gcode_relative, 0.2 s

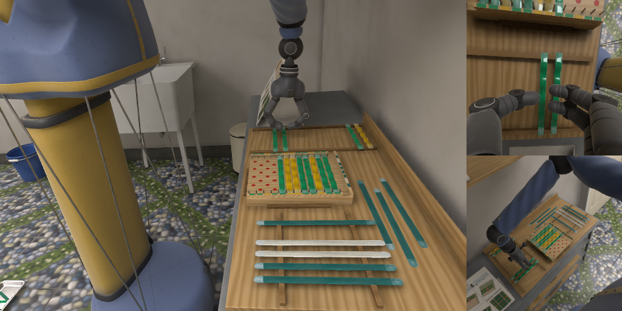R 584 201 67, -6 -13 -99, -97 -23 9, 14, tips 0 -19 159, 15 17 160, -15 17 161. Base. Camera 797 -789 499, -34 82 -46, 94 34 -9

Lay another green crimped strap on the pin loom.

G91 G1 X-0.2 Y0.1 Z-10.1 A0.0 B0.0 C0.0 S13.9
